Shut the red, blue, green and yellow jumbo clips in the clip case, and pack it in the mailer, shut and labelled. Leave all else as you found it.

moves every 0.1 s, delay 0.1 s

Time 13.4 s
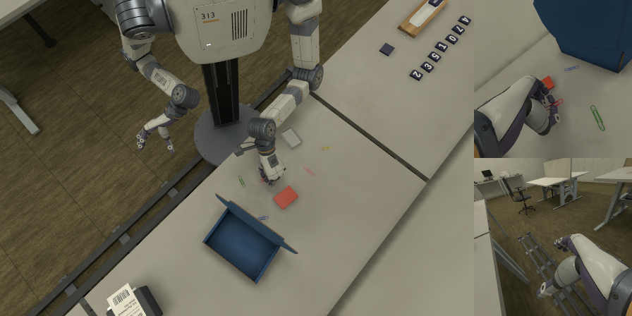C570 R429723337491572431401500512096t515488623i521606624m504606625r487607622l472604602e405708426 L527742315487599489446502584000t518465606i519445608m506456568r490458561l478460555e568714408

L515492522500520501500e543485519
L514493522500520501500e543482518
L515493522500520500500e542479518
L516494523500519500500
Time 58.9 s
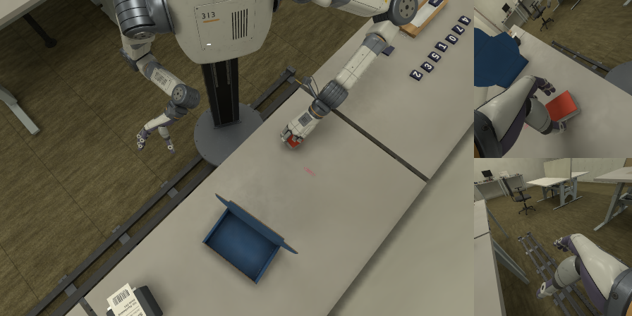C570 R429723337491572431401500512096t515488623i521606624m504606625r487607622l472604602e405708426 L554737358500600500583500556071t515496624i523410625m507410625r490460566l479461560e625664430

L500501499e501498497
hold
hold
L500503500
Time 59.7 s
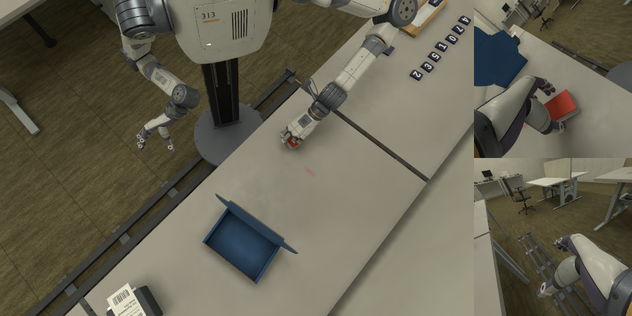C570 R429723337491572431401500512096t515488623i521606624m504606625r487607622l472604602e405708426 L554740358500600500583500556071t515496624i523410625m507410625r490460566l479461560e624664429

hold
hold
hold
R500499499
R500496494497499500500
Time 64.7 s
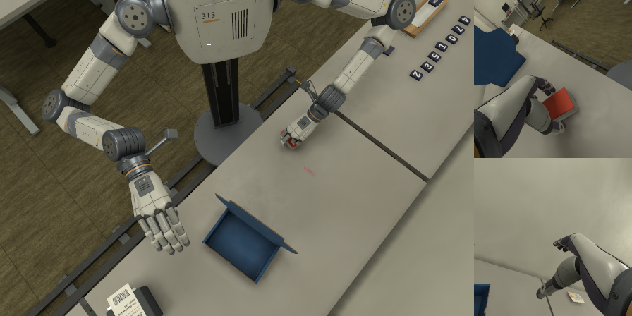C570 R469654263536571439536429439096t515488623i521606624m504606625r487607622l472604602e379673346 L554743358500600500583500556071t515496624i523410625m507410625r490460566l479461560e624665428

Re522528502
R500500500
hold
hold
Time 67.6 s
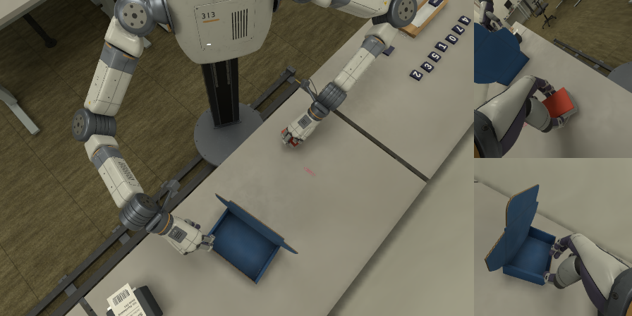C570 R476713264526596513575488435038t515521624i523574625m506574625r490540565l479539559e395681338 L554739357500600500579500561049t515485624i523421625m506421625r490460562l479460555e624664429

R504532499510493504500i500501500m500501500 L501490492500480500500
R502519499506496503500 L500490491500480500500r500499497l500499498
L500490491500480500500
L500490491500480501500
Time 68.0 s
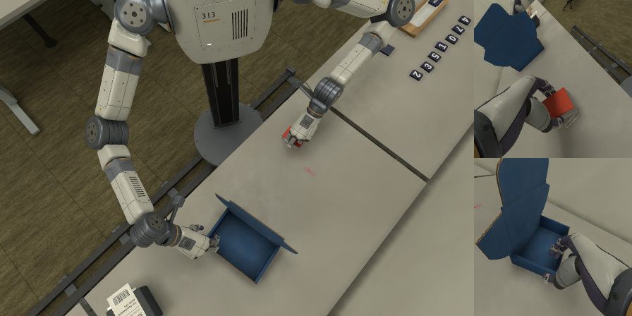C570 R477724264520594528581500442040t515520624i524574625m506574625r490540566l479539560e404682333 L555735353500600500559500580049t515485624i523421625m506421625r490460558l478460553e624666431

L500491491500480500500r500499498l500499498
R500500500 L500491491500480500500
L500491491500480500500
L501490491500480500500r500498499
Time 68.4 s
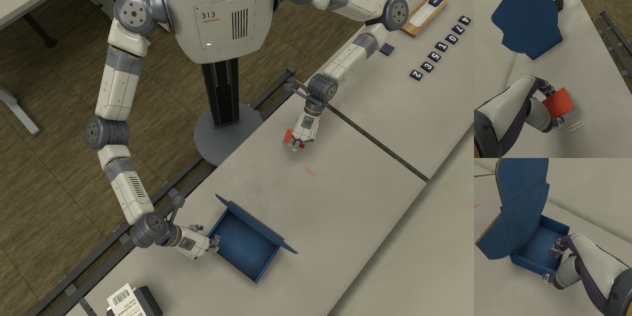C570 R477724264520594528581500442040t515520624i524574625m506575625r490540566l479539560e405682333 L555731349500600500535500594049t515485624i523421625m506421625r490459556l478459551e622670431

L501490491500480500500
L500490491500480500500
L500491491500480500500
L500491491500480499500
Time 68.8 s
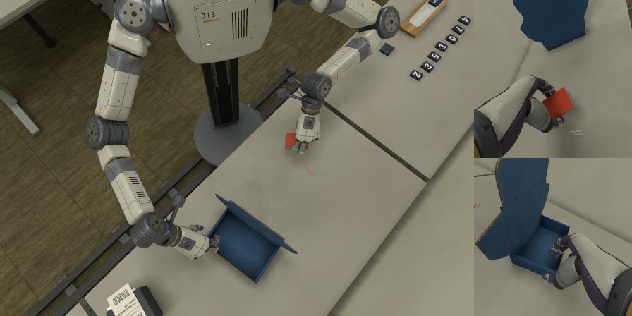C570 R477724264520594528581500442040t515520624i524574625m506575625r490540566l479539560e405682333 L555727346499600500507500600049t515485624i523421625m506421625r490457556l478459551e618677429

L501490491500480499500
L500490491500481500500
L500491491500481500500e486518481
L501492492500483500500
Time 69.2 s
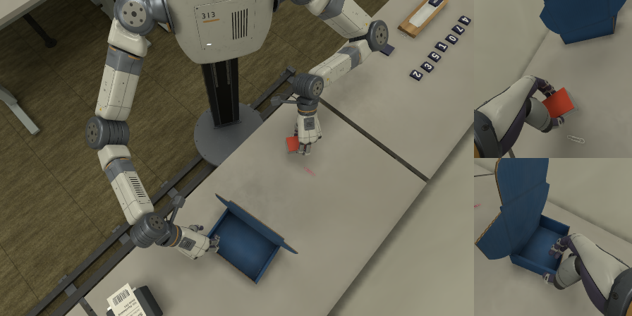C570 R477724264520594528581500441040t515520624i524574625m506575625r490540566l479539560e405682333 L556724342499600500479500598049t515485624i523421625m506421625r490457556l478459551e613685423

L501494493500487499500
L500497496500492499500
hold
hold
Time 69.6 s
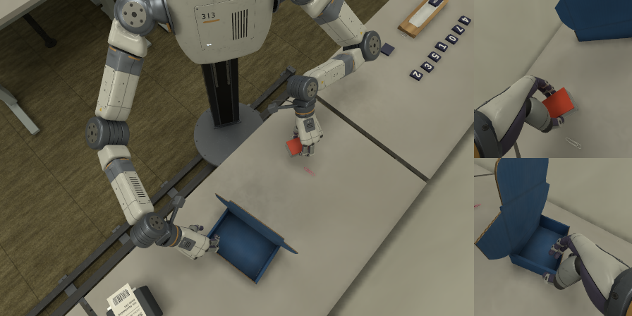C570 R477724264520594528581500442040t515520624i524574625m506575625r490540566l479539560e405682333 L556721340500600500463500593049t515485624i523421625m506421625r490457556l478459551e608690417

hold
R502509502t500504500i500496500m500496500
R503518503500499500500
R504526505t500504500i500496500m500496500 Lt500482497
R504527505t500503500i500496500m500496500
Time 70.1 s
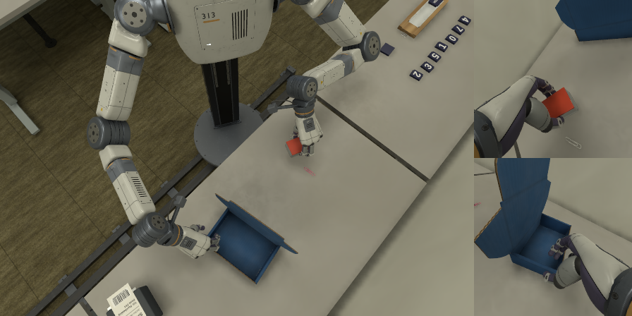C570 R478729265520594528582500442033t515523624i524571625m506571625r490540566l479539560e406684334 L556721340500600500463500593049t515485624i523421625m506421625r490457556l478459551e608691417

R505525506t500503500i500496500m500496500
R504518505t500503500i500496500m500496500 L500499500
R503513504t500503500i500496500m500496500
R501510503t500503500i500496500m500496500
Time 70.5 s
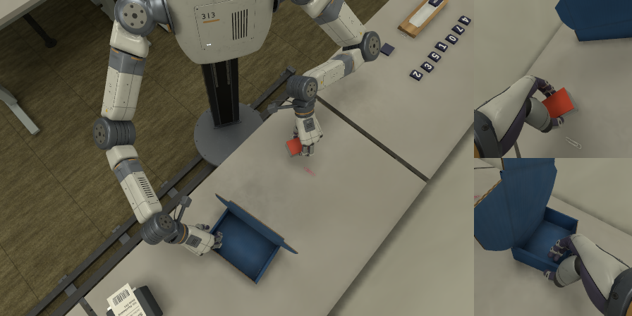C570 R480738267520594528582500442025t515526624i524566625m506566625r490540566l479539560e408688335 L556721340500600500463500593049t515485624i523421625m506421625r490457556l478459551e608691417

R501505502t500503500i500496500m500496500
Rt499498500i500496500m500496500
Ri500496500m500496500
Ri500495500m500496500
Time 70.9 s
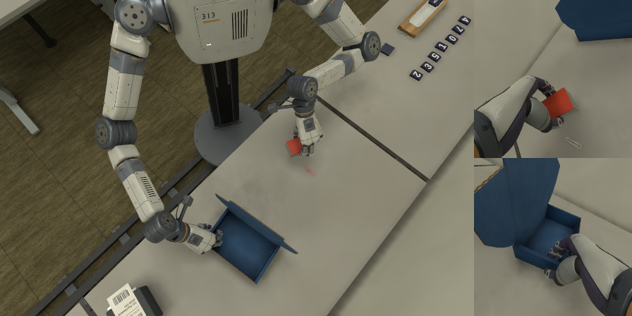C570 R480740268520594528582500442018t515527624i524561625m506561625r490540566l479539560e408688336 L556721340500600500463500593049t515485624i523421625m506421625r490457556l478459551e608691417

Rt500499500i500495500m500495500
Ri500495500m500495500
Ri500495500m500495500
Ri500495500m500495500
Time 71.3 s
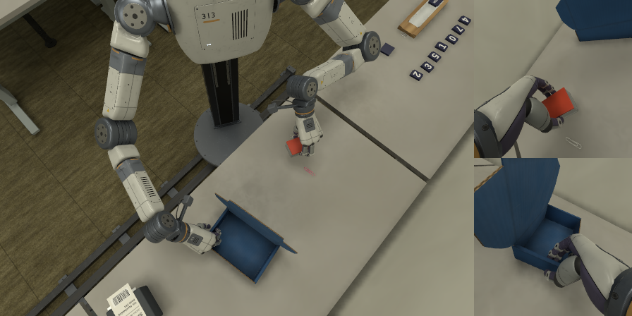C570 R480740268519594528582500442015t515526624i524556626m506556625r490540566l479539560e408688336 L556721340500600500463500593049t515485624i523421625m506421625r490457556l478459551e608691417

Rt500502500i500499500m500500499
Rt501509498i499497498m500498498r500500499l500500499
Rt501515497i498494497m500495497r500500497l501500497
Rt501518495i498492497m500493497
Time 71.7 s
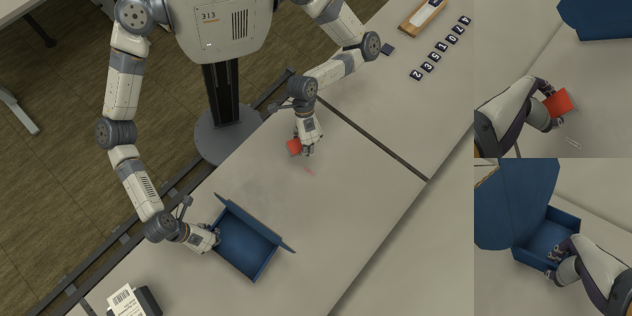C570 R480740268519594528582500442009t515529624i524552625m506553624r490540566l479539559e408688336 L556721340500600500463500593049t515485624i523421625m506421625r490457556l478459551e608691417

Rt501515496r500500497l501501497
Ri498491497m499493497r500500497
Rr500500497l500500498
Rr500500497l500500498
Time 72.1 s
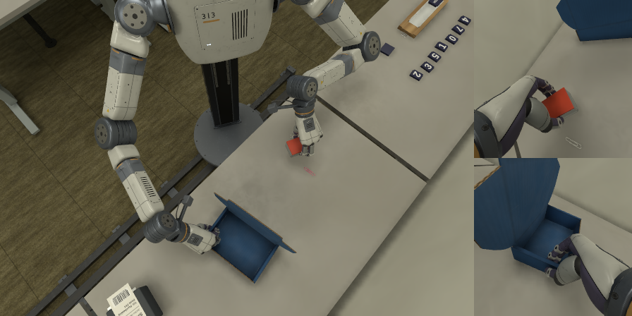C570 R480740268520594528582500442005t515531624i523551625m506551624r490540562l479540556e408688336 L556721340500600500463500593049t515485624i523421625m506421625r490457556l478459551e608691417

R500500500500499500500t502515496r500500497l500500498
hold
Rr500501498l500501498
hold
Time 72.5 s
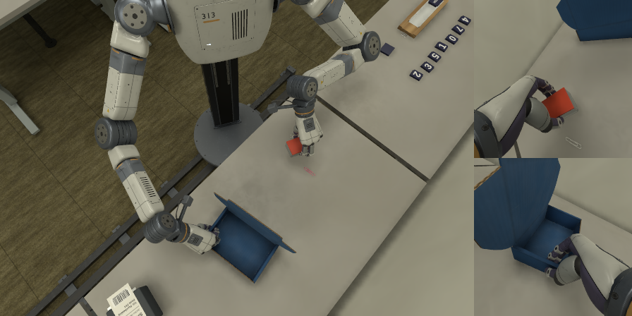C570 R480739268519594528582500443005t515531624i523551625m506551624r490541558l478541552e408688336 L556721340500600500463500593049t515485624i523421625m506421625r490457556l478459551e608691417

R501501502500502500500
R502500506500506500500t501515495r500501499l500501499
R506500511500511500500
R511500514500515500500
R517500515500518500500r499501499
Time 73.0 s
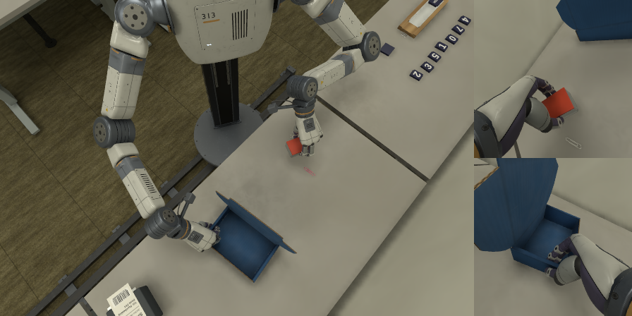C570 R481739269521594526577500437005t515531624i523551625m506551624r490542557l478542551e405689338 L556721340500600500464500593049t515485624i523421625m506421625r490457556l478459551e608691417

R520501515500519500500
R521500514500519500500
R522500513500519500500
R523501512500519500500
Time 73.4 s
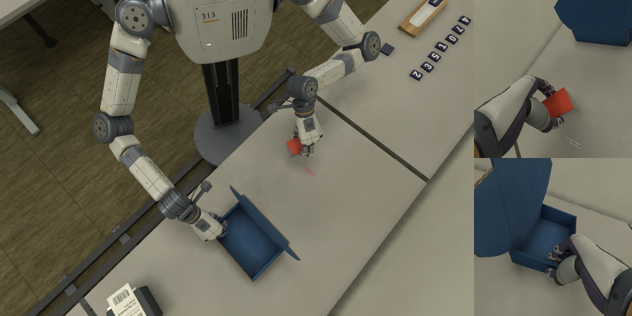C570 R488739275527594520559500419005t514531624i523550625m506552625r490542556l478542551e403693344 L556721340500600500463500593049t515485624i523421625m506421625r490457556l478459551e608691417

R523501512500519499500
R523500511500520499500
R523500510500520500500
R525501509500520500500t504515495i499494497m499492496r500501499 Lt502482498m500508499
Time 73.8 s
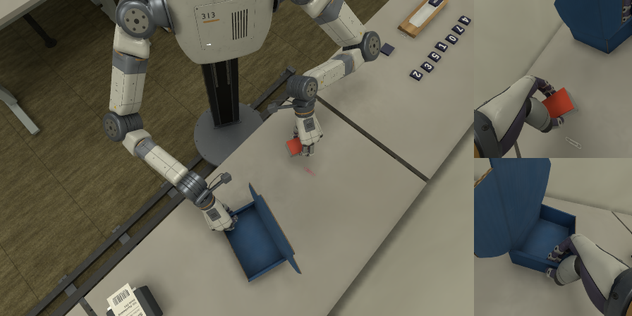C570 R498739280532594512536500407005t514531624i523550625m506552625r490542556l478542551e408700349 L556721340500600500463500593049t515485624i523421625m506421625r490457556l478459551e608691417

R524501508500519500500
R524500507500519500500
R524500506500519501500
R525500506500519501500e538509507
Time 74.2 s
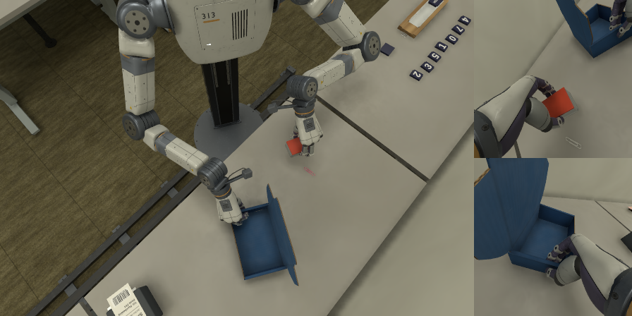C570 R509739283535594502506500400005t514531623i524550625m505552625r490543556l478542551e425709355 L556721340500600500463500593049t515485625i524421625m506421626r490457556l478459551e608691417

R525501505500519500500e535504502
R525500504500519500500e533500497
R523500502500519500500e534499496
R524500502500519500500e538498500
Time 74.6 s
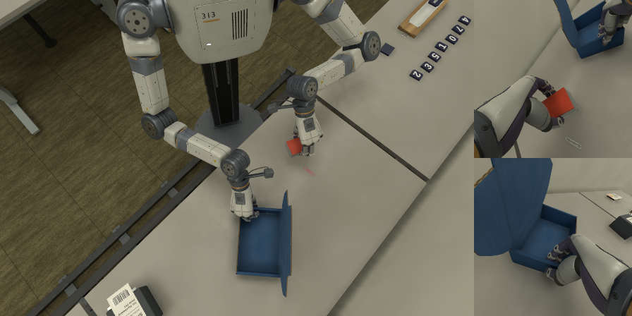C570 R517740285534594494482500402005t515531623i524550625m505552625r490543556l478542551e435710356 L556721340500600500463500593049t515485625i524421625m506421626r490457556l478459551e608691417

R524500501500519500500e542497502
R524500501500519500500e540493499
R523500500500520500500e538489492
R522500498500519500500e535484488
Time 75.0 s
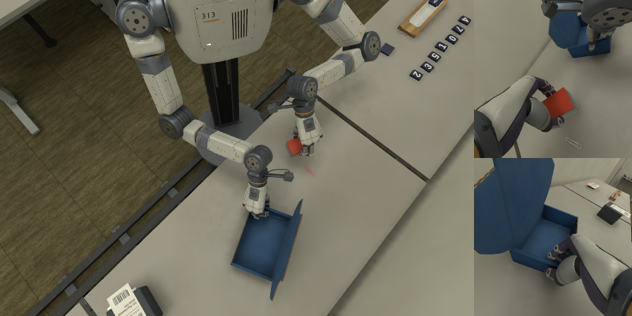C570 R527739285531594485457500410005t515531624i524551625m505551625r490543556l478542551e451708356 L556721340500600500463500593049t515485625i524421625m506421626r490457556l478459551e608691417

R521500497501519500500e535481487 L500500500
R517500497501516500500e530482489
R512500498500511500500e522487492
R507500499500506500500e512492495
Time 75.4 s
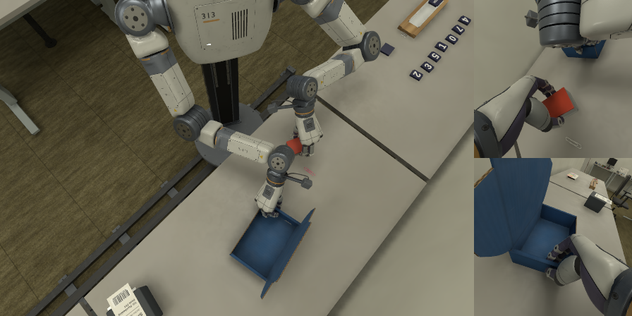C570 R535740284526594478435500424005t514531623i524550625m505552625r490543556l478542551e464702351 L556721340500600500463500593049t515485625i524421625m506421626r490457556l478459551e608691417

R502500500500503500500m500491495
R500500500
hold
hold
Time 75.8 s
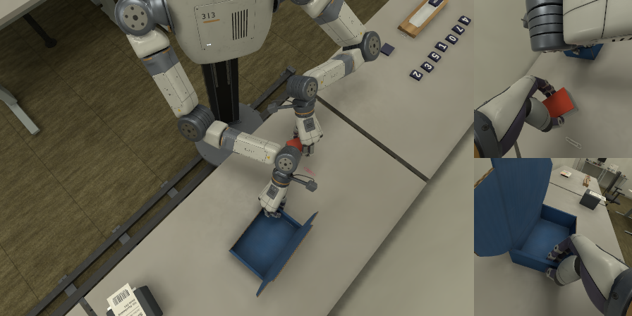C570 R537739284525594476431500428005t515531624i524550625m505551624r490543556l478542551e467700350 L556721340500600500463500593049t515485625i524421625m506421626r490457556l478459551e608691417

R500501500t502510497i498496498m500494497
R500502500t500502500i500499500m500499500e498498496
R500501500t500499500i500502500m500502500e497496493
R500498500t500497500i501503500m500504500e496496492
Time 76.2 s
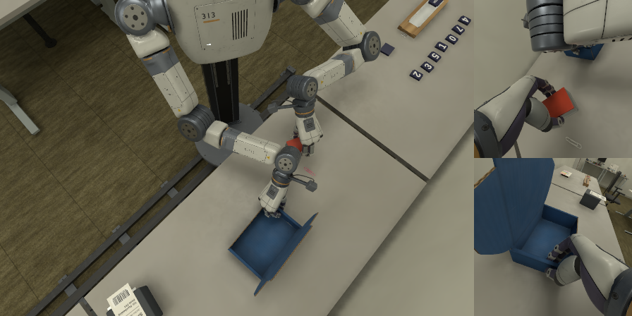C570 R537740284525594476431500428006t514530624i524551625m505552625r490543556l478542551e467699349 L556721340500600500464500593049t515485625i524421625m506421626r490457556l478459551e608691417

R498492501t500494500i501509500m500509500r500499501l500500501e494496491
R496484503t500481500i501519500m500523500r500498504l501498503e490494487
R493476505t500475501i502530501m500525501l500499503e486491482
R491471505500499500500t501484500i499525500m501522500r500499506l501498505e482488478
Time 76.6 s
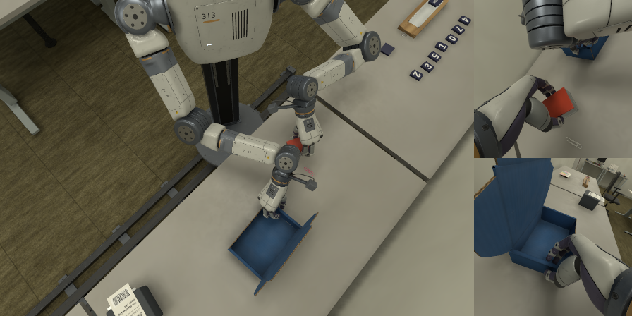C570 R536736284525594476431500428025t514522624i525561625m505564625r490542557l478541552e465697346 L556721340500600500464500593049t515485625i524421625m506421626r490457556l478459551e608691417

R485468500499495498500t501495500m501512500r500499505l500499503e470489476
R480469494498490495500r500499504l500500503e459494480
R474471488498486492500t500501500r500500502l500500502e450498486
R471471484497483491500m500501500r500500502e446499491
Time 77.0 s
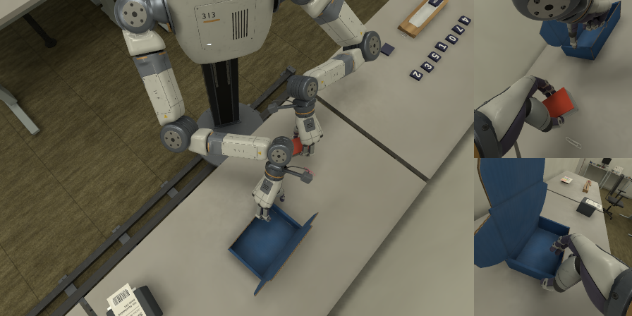C570 R530723284531592477438501422064t515507624i524586625m506586625r490540564l478540557e448694336 L556721340500600500463500593049t515485625i524421625m506421626r490457556l478459551e608691417

R470471483496483491500l501500501e446500496
R470472482496483490500l501500501
R470472481496483490500
R470472482496483491500
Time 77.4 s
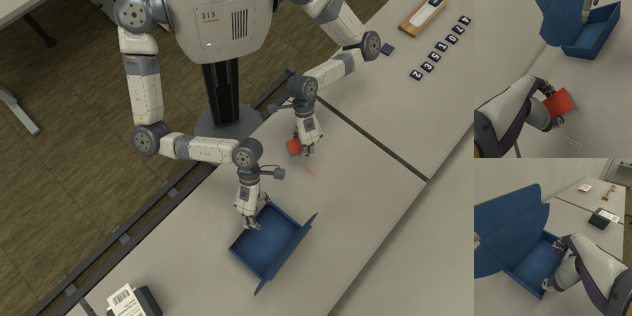C570 R520712278546587481456504410064t515507624i524586625m506586625r490540566l479539559e432693334 L556721340500600500464500593049t515485625i524421625m506421626r490457556l478459551e608691417

R471472482496483491500
R470471481496482490500
R470472481497482490500
R471472482496483490500
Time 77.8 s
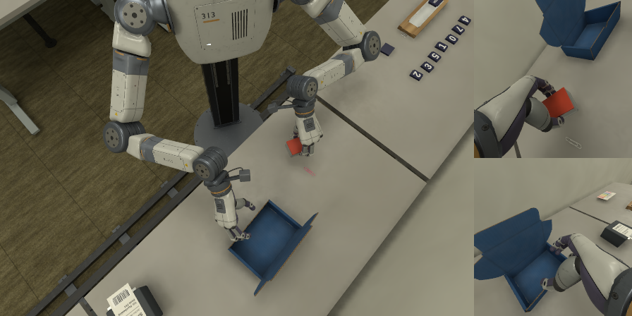C570 R508701271560579490480503402064t515507624i524586625m506586625r490540566l479539559e412688334 L556721340500600500464500593049t515485625i524421625m506421626r490457556l478459551e608691417

R476477485497486492500
R483483489498490494500
R491490493499495497500e488490499
Re494494499
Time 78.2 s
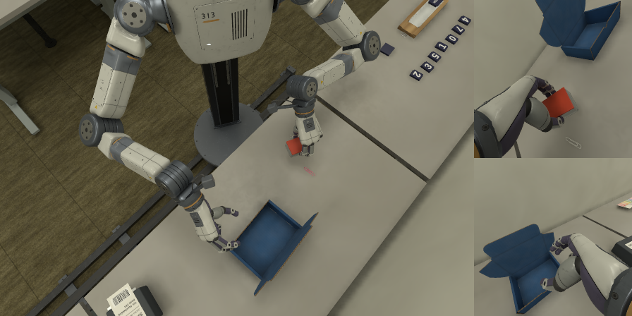C570 R499691265570572500500500400064t515507624i524586625m506586625r490540566l479539559e399681335 L556721340500600500463500593049t515485625i524421625m506421626r490457556l478459551e608691417

hold
hold
hold
B501498502
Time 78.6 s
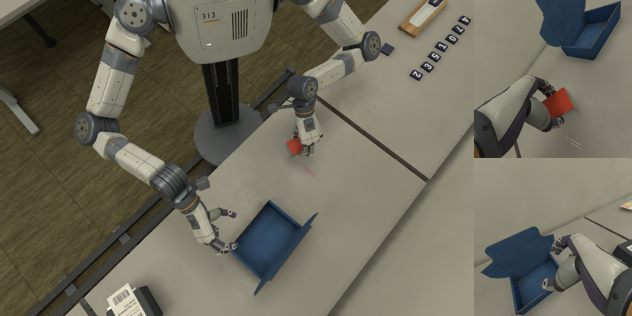C570 R498690264570571501501500400064t515507624i524586625m506586625r490540566l479539559e398680334 L556721340500600500463500593049t515485625i524421625m506421626r490457556l478459551e608691417

B505493506
B509485513
B514476521
B519468528
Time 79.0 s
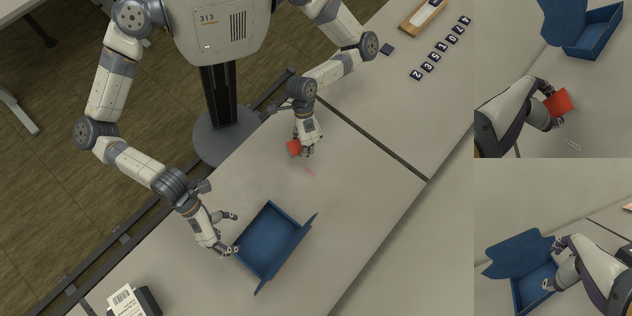C570 R500690261570571502504500400064t515507624i524586625m506586625r490540566l479539559e397680330 L555721339500600500461500592049t515485625i524421625m506421626r490457556l478459551e606691417

B522460534
B524453539
B525448543
B526442547
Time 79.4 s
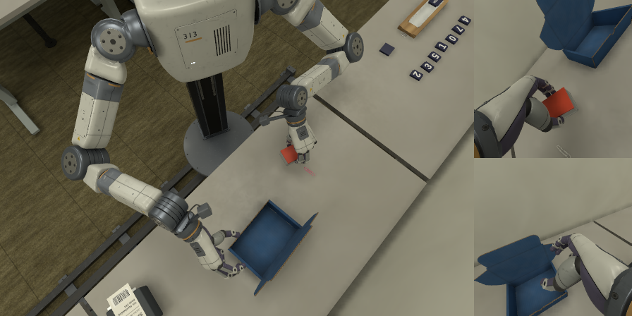C570 R502690249570571510514500401064t515507624i524586625m506586625r490540566l479539559e394680309 L550721332500600500452500588049t515485625i524421625m506421626r490457556l478459551e594691416

B526438549
B525434551
B522434551
B519433552
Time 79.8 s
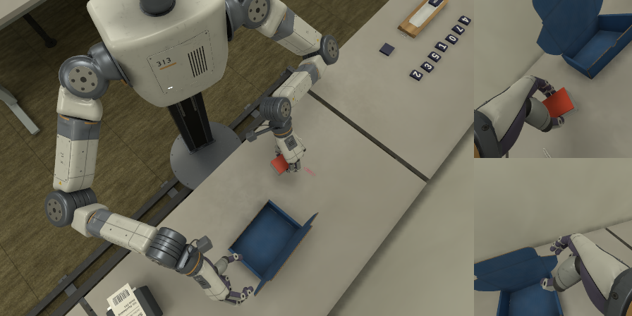C570 R506690234567571520528500404064t515507624i524586625m506586625r490540566l479539559e391680279 L540721323500600500439500580049t515485625i524421625m506421626r490457556l478459551e573691413

B516434550
B513437548
B509444543
R501500501 B507449539
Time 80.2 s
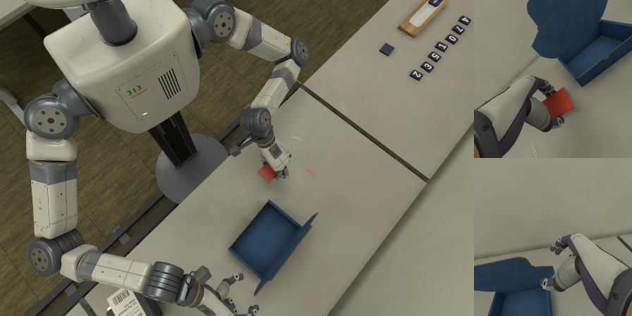C570 R508690224564571530542500409064t515507624i524586625m506586625r490540566l479539559e388680250 L529721317501600500428500570049t515485625i524421625m506421626r490457556l478459551e548691410

B505456533
B503464527
B501473520
B500482513
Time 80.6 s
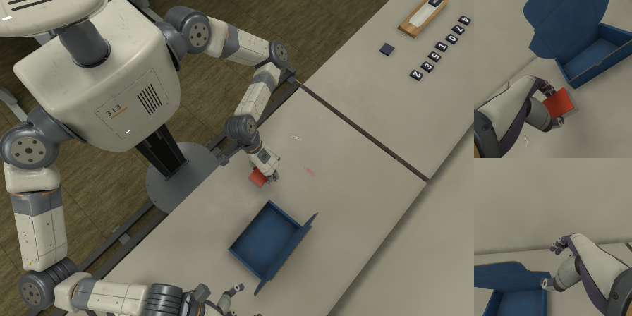C570 R509690219561571535550500414064t515507624i524586625m506586625r490540566l479539559e387680232 L521721313501600500422500563049t515485625i524421625m506421626r490457556l478459551e530691407

B500492507
hold
L502501501500500501500
hold
